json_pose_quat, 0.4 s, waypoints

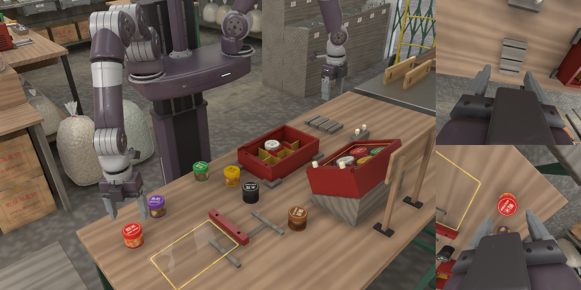R 448 -436 93, 0 0 -100, -59 -81 0, 74. L 316 445 143, 1 0 -100, 14 -99 0, 74. Base. Camera 1206 -576 731, -74 42 -52, 52 85 -7
{"right": {"position": [0.448, -0.436, 0.093], "rotation": [0.001, -0.951, 0.308, 0.001], "gripper": 0.074}, "left": {"position": [0.316, 0.445, 0.143], "rotation": [0.001, 0.997, 0.071, 0.003], "gripper": 0.074}, "base": [0.000, 0.000, 0.000]}

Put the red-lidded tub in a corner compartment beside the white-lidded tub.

{"right": {"position": [0.451, -0.435, 0.050]}}
